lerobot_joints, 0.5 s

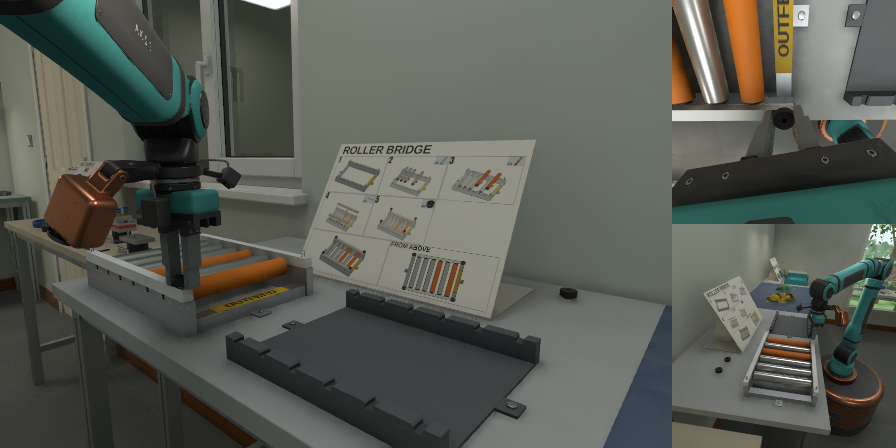R joints -28 -13 116 0 77 -145, 462 214 79, 0 0 -100, -11 -99 0, 25. Camera 14 -207 248, 91 39 -16, 39 -92 -1
{"j1.pos": -28.2, "j2.pos": -13.3, "j3.pos": 115.7, "j4.pos": -0.3, "j5.pos": 77.4, "j6.pos": -145.3, "grip.pos": 23}

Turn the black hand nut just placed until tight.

{"j1.pos": -28.4, "j2.pos": -13.4, "j3.pos": 115.7, "j4.pos": -0.4, "j5.pos": 77.4, "j6.pos": -142.2, "grip.pos": 0}
